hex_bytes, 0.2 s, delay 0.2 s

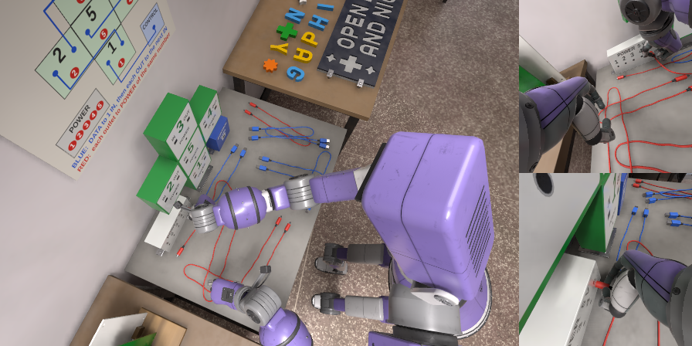R -243 1063 260, -56 81 -15, 37 41 83, 0, tips 17 36 105, 18 57 108, 6 45 63, -10 43 56. L -102 997 20, -2 99 11, 99 3 -13, 12, tips 17 -28 106, 17 -66 107, 6 -43 74, -10 -40 66. Base. Camera 1094, -1 93 36, 100 1 0

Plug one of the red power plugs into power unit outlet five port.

800800800800800800FAC7E17848357F28798368007F1810800800811800800800800800800DF7800800800800800800800800800800800800800800800
